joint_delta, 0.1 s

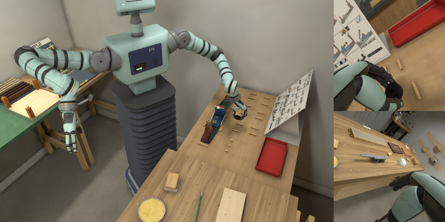R joints 30 114 -28 118 -122 73 -137, 397 -466 420, 0 0 -100, 87 -50 0, 81, tips 13 -10 103, 18 89 104, 3 90 105. L joints 2 59 -23 107 53 -84 107, 372 411 93, -5 -21 -98, -66 -72 19, 25, tips 13 -20 104, 20 -58 105, 5 -58 105. Torso joints 432. Base. Camera 1144 -491 1081, -68 37 -63, 52 86 -5

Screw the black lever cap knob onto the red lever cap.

R500501500501500499501500 L403539576541588511587485t501483495i499510497m500507498 B500500500
